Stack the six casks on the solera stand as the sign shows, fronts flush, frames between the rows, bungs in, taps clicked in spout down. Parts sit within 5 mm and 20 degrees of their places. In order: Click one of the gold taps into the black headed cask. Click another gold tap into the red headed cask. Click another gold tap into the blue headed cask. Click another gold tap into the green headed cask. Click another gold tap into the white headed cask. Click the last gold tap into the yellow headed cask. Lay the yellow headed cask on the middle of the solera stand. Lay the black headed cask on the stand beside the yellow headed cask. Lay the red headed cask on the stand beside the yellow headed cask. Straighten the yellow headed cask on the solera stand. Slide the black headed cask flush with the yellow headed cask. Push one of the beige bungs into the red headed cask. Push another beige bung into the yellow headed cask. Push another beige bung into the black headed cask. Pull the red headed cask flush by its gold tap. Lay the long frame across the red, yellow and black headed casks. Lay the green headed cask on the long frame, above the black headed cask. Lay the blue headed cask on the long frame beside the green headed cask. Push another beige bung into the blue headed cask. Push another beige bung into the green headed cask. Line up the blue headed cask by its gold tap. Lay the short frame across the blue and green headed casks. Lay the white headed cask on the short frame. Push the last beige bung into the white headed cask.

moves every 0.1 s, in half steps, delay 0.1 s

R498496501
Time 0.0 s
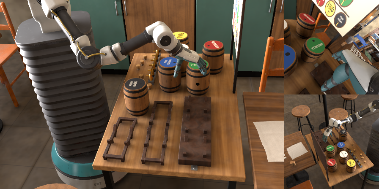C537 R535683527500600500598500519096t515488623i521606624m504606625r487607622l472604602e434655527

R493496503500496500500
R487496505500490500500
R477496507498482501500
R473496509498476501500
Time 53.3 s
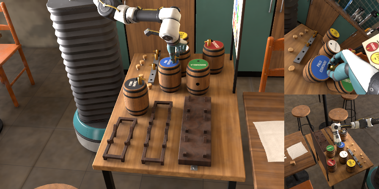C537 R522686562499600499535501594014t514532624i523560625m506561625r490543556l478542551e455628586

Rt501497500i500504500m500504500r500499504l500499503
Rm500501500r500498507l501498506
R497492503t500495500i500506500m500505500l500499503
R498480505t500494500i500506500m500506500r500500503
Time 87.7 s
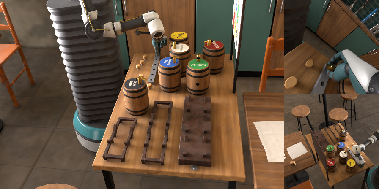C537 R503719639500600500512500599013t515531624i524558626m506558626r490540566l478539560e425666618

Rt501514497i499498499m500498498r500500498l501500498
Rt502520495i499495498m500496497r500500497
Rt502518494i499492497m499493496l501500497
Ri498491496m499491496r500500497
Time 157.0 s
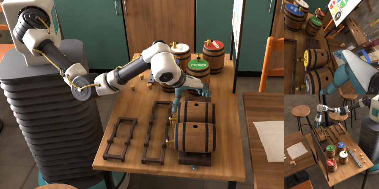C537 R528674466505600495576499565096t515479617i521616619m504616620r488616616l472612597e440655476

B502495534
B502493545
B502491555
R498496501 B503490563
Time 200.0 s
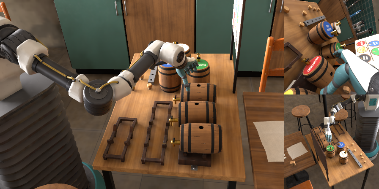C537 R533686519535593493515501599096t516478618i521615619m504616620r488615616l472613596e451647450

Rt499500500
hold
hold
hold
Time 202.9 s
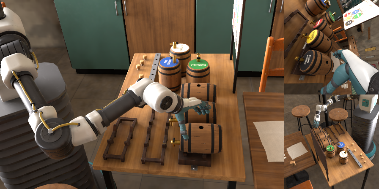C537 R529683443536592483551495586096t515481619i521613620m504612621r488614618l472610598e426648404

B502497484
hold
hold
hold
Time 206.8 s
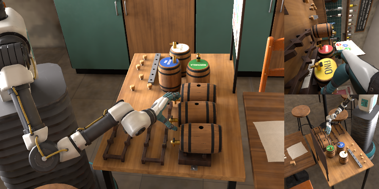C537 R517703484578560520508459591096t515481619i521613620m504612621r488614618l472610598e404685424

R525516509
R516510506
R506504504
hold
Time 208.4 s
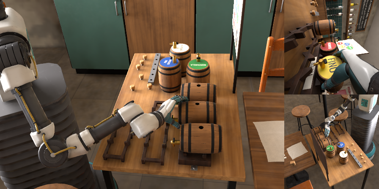C537 R523707486578560520508459591096t515491624i521605624m504608625r487605621l472602603e409687431

Rr501492502
hold
hold
R495498504504504498500
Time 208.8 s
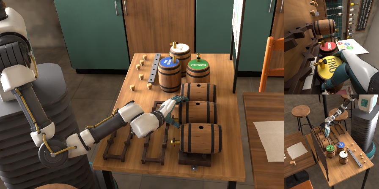C537 R523707486578560520508459591096t515492624i521605624m503607625r487605622l472602603e409687431

R494498507508506499500
R493496509512508497500
R494496511512508497500t500542501i499478504m502484501
R493496509508506499500
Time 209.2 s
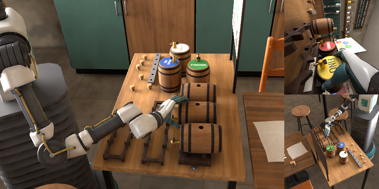C537 R523707487579558520512454588096t515491624i521605624m504607625r487605622l472602603e407689432

hold
hold
hold
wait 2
Rt500521503i499489503m501492501r501497501
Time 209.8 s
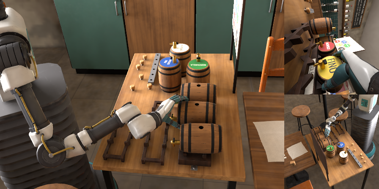C537 R522707487579558520513452587096t515490623i521605624m504607625r488605622l472602603e406689432

Rt499500500i500499500m500500501r500501500
R499496503t500498500i500502500m500502499r500502499l500502499
R499496503t500497499i500504499m500504497r500504498l500505497
Rt500494497i500510495m500510493r500510495l500509494
Rt500491495i500507495m500508495r500506497
Rt501494495i500506495m500502499r500504498l500503498
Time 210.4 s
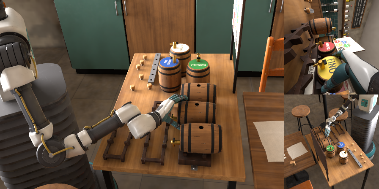C537 R522707487579557520513452587096t514483621i521612622m504614620r487612619l472609599e406689433

Rt501495496i500501498m500497502
Rt500500499i500499501
Rt501502501i500497502m500499501
hold
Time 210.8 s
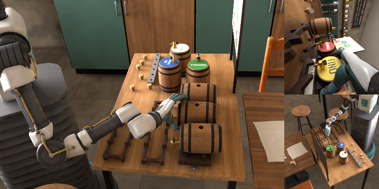C537 R522707487579557520513452587096t515478617i521615619m504613621r487613618l472610598e406689433

Rl500501499
Rt499501500
Rt499501500
hold
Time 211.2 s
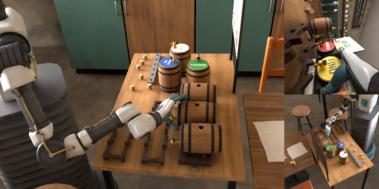C537 R523707487579557520513452587096t516481619i521612620m504613621r487613618l472610598e406689433

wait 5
R478482498
R458468494t500497499i500503499m500502499r500503498l500502499
R443456489
R444454486i500502499m500502499
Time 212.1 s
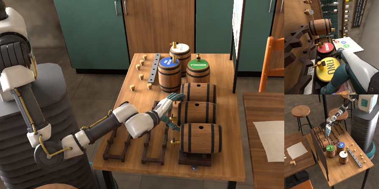C537 R518704486579557520513452587096t515480619i521614620m504614621r487615617l472612597e401688427

R460454488499496503500
R485454489499492509500
R508444484497486519500
R524430475496482526500
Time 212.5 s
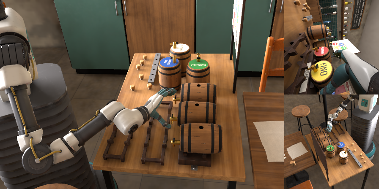C537 R511696484578559521512453587096t516479618i521615619m504615620r487616616l472613596e400683419

R530426464494480528500
R532432452494482528500
R530448438498486527500
R530464427501488523500
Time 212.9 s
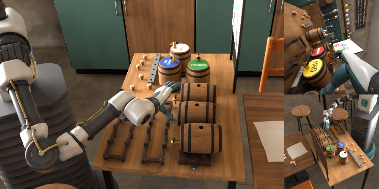C537 R517683476561574528509458590096t516479618i521615619m504615620r487616616l472613596e417659403

R528488412507490521500
R528506402511490517500
R524524397517492515500
R519534401520494511500
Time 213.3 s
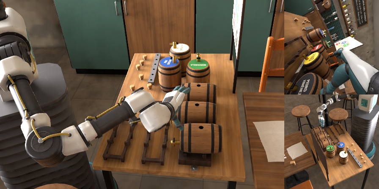C537 R522682461550580534509456590096t516479618i521615619m504615620r487616616l472613596e421651401

R509534418518496508500
R505530439513498505500
R506528474507500501500
R512528502
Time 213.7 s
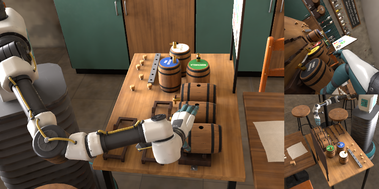C537 R525689444544577546509446584096t516479618i521615619m504615620r487616616l472613596e427654406

R509520511
hold
hold
hold
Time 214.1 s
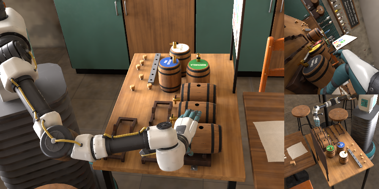C537 R527693445544577546509445583096t516479618i521615619m504615620r487616616l472613596e428656409

hold
hold
hold
R496494502
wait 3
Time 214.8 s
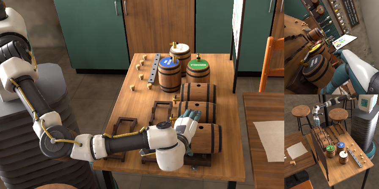C537 R527693445544577546509446583096t516479618i521615619m504615620r487616616l472613596e428656408

R503514512501500502500
R512532523500500504500
R519542531
R523540529
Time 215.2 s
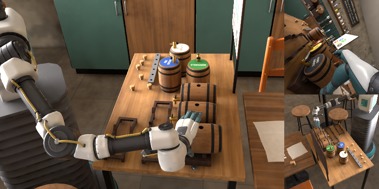C537 R528697447543578546510446583096t516479618i521615619m504615620r487616616l472613596e429658411

R522538526
R519536525
R515528520
R509518516
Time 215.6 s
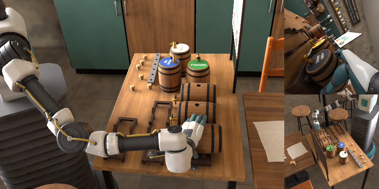C537 R533705452543578546510446583096t516479618i521615619m504615620r487616616l472613596e436663421

R504508509
hold
hold
Rt500501500i500494503m500495503r500495503l500496503
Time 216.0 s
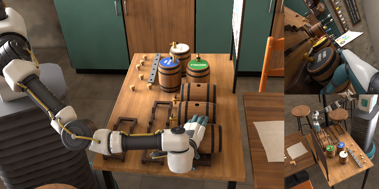C537 R534707453543578545510446583096t515478618i521615619m504615620r487616616l472613596e438664424

hold
Ri500497502m500495503r500495503l500496503
Rt500499500i500501500m500495503r500495503l500496503
Rm500495502r500495503l500494504
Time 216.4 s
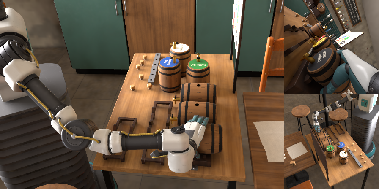C537 R534707453543578546510446583096t515479618i520614620m504610624r487610620l472608600e438664424

Rm500495502r500495502l500494504
Rt500502501i501496501m500499500r500495501
Rt500509503i501491503m500498500
hold
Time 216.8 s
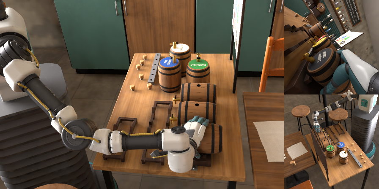C537 R534707454543578546510446583096t515479618i521612621m504608625r487605622l472602604e438664425

Rm500497501
Ri500496502m500496501r500497501
Rt500504501i500495502m500495501
Rt500505502i500494503r500496501
hold
Rt500507502i500492503m501495501
Rt500508502i500490503
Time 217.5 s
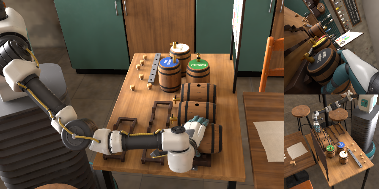C537 R534707454543578546510446583096t515484620i521612621m504607625r487605622l472602604e438664424

Rt499509502m501494501
hold
Rt499510502i500491503m500492501r501495501
Rt499511502
Rt499512502i500490504m500491501r501494501
hold
R489496500t498514502i499488504
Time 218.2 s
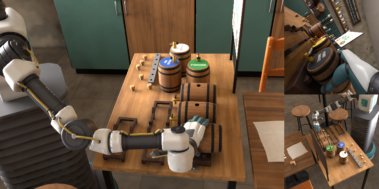C537 R534707454543578546510446583096t516486621i521611621m504607625r487605621l472602604e438664424

R482494503498502501500t498515503i499485505m501490501r501493502
R476494506
R476494506499504503500t498517503i500486504m501490501
R476496504t499519504r501495501
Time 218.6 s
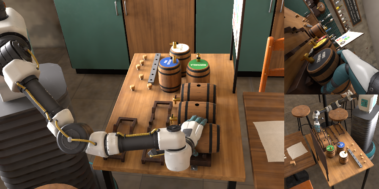C537 R532706454543578545511446584096t515485621i520609622m504606625r487604622l472602604e435665422

R477496503498502501500t499521504
R484496502
Rt499523504i500488503m501490501r501494501
Rt499524504i500487504m501489501
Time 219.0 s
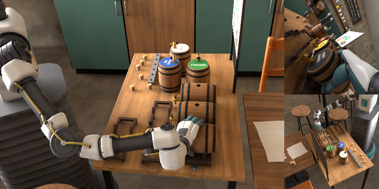C537 R529706454543579543513447584096t515485621i520607622m504606625r488604622l472602604e430665418

hold
Rt499526504i499486504m500488501r500493502
Rt500513503i500493502m500494501r500496501
R496498502500500500500t500499500i500499500m500501500r500501500
Rt500498499i500502499m500502499r500502499l500502499
R496498500t500496498i500504498m500504498r500504498l500503498
Rt498497498i500503498m500504498r500504498l500504498
Rt500497498i500502498
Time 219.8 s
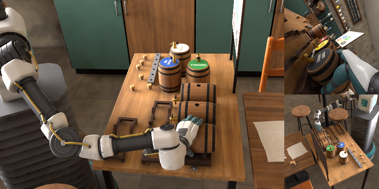C537 R529706454543579544513447584096t515482620i521611621m504608624r487606621l472603603e430665417

Rt500500499
Ri500501499
Rt501500500i500500501m500504497r500506497l500506496
Ri500501500l500507495
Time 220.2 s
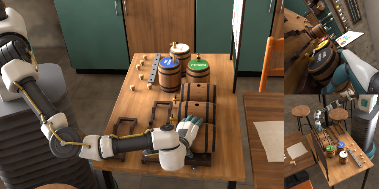C537 R529707454543579544513447584096t515481618i521613619m504612622r487611619l472607601e430665417

Rt500498500
R496492500
R486476488i500501500
R476456478
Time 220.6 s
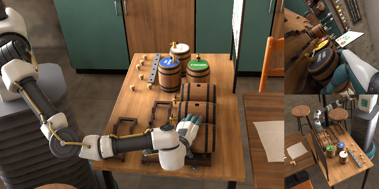C537 R528706454543579544513447584096t515479618i521613619m504615620r487615617l471613596e430665417

R465440469
R464434470
R470434484496496506500
R480436504489494511500
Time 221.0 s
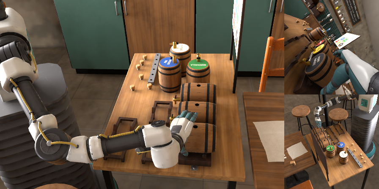C537 R523696448543579543513447584096t515479618i521614619m504615620r487615617l471613596e424657407

R486430538482490518500
R487428566476488521500
R488438596475488523500
R490456615476492521500
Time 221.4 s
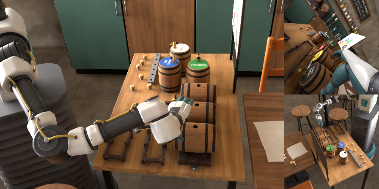C537 R519684455530589535512460591096t515479618i521614619m504615620r487615617l471613596e425652404

R493478624480496519500
R496492621483498516500
R498502605488498512500
R500504582490500508500
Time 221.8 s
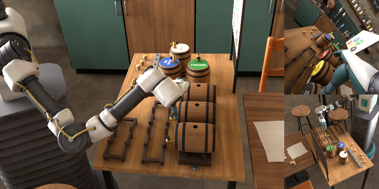C537 R518680478517596524513474596096t515479618i521614619m504615620r487615617l471613596e435665423

R500504546493500505500
R497500519
hold
hold
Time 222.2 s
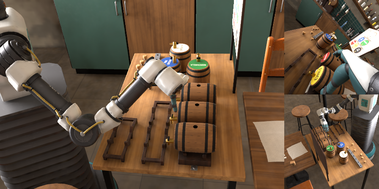C537 R518682486514597520514478597096t515479618i521614619m504615620r487615617l471613596e439671436

hold
hold
R499498503
hold
hold
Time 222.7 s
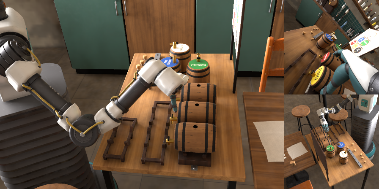C537 R518682486514597520514478597096t515479618i521614619m504615620r487615617l471613596e439671436

R498496501
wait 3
Rt500502501i501498501m501499501r500492502l500499501
Rt500505503i502495503m501496502r500459500l502479510
Rt500508504i503493504m502493504r501434479l505443504
Rt500507504i502493504m502492504r502438453l507430476
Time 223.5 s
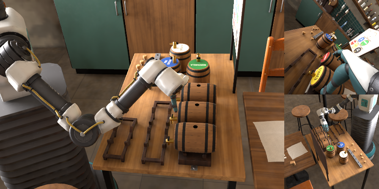C537 R518682486514597520514478596096t515481620i522611621m505613621r487589619l473601604e439671436

Rr504466451l506450454
hold
Rl501498484
Rl500501495
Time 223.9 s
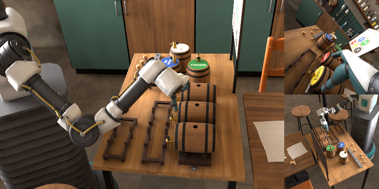C537 R518682486514597520514478596096t515488623i524606624m506606625r490540568l479538563e439671436

Rr500500499 B499501503
Rr500500499 B498503513
B496505528
B493507543
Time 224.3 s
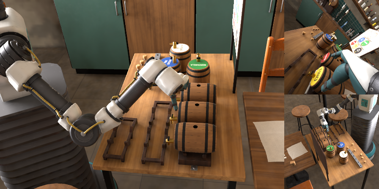C537 R518682490514597521511477597096t515487623i524606624m506606625r490540567l478539560e441671440

B490510555
B489512565
B488513572
B487513576
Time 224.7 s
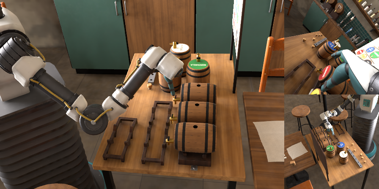C537 R514682514511597523498478597096t515487623i524606624m506606625r490540566l478539560e445671452

B487513576
B488512571
B489511566
B490510557
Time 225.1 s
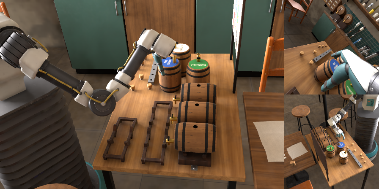C537 R501682553505597524475478594096t515487623i524606624m506606625r490540566l478539560e448671479

B492508545
B495506531
B498503515
hold
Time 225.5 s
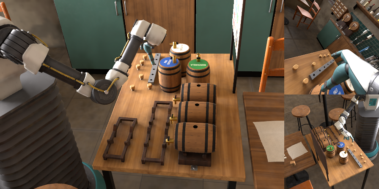C537 R490682571502597525463478590096t515487623i524606624m506606625r490540566l478539560e447671489

hold
hold
hold
hold
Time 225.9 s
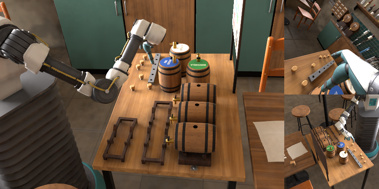C537 R491682571502597525464478590096t515487623i524606624m506606625r490540566l478539560e447671489

hold
hold
hold
R490510524496500502500t500508501i500492501m500491500
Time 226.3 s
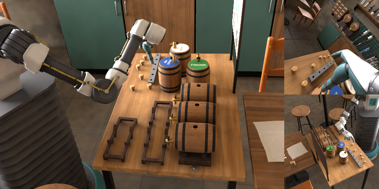C537 R490682571502597525464478590096t515487623i524606624m506606625r490540566l478539560e447671489

R481524549492500501500t500512501i500488501m500487500
R471538577488500503500t500513501i500487500m500487500
R469546591486500502500t501511501i500489500m500487501
R465550597483500501500i500489500m500488501
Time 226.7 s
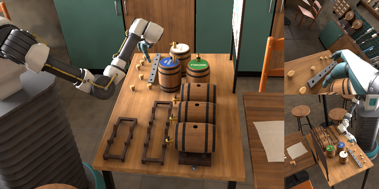C537 R486689583500598518464483592075t515501626i523590625m506591625r490540566l478539560e441675507

R461550599483500501500i500488500m500488500
R459552599483500501500t500501498i500489500m500488500
R459552595482500499500t499507499i500489500m500489500
R464548584484500498500t499510500i500495500m500495500
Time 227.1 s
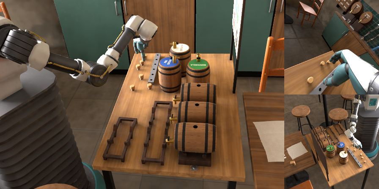C537 R479700602499600506464494593055t515506625i523576626m506576626r490540566l478539560e432672529

R470542569486500497500t500511500i500496500m500496500
R480542541t500511500
R490540517t501505500i500495500m500495499r500500499l501500499
R496526502t502523495i499487497m499488496r500500497l501500497
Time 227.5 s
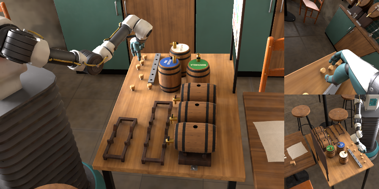C537 R475708611500600500464500593040t515518625i523573625m506572626r490540566l478539560e428667538

Rt500506499i500497499m500498499r500500499l500500499
Rt499499500i500504500m500504501r500500501
Rt499491502l500500501
hold
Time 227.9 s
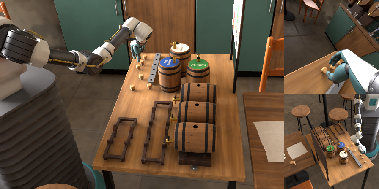C537 R475710611500600500464500593030t515525624i523570625m506570625r490540565l478539559e427668538

R497508499
R496526500
R496542500498502501500
R496546500
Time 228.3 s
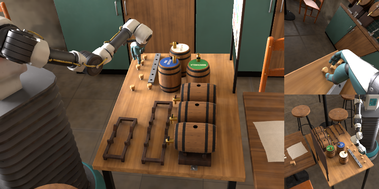C537 R475715611500600500464500593036t515521624i523572625m506572625r490540566l479539559e427668537

R498540501
R497528499
R497512499
R497502499
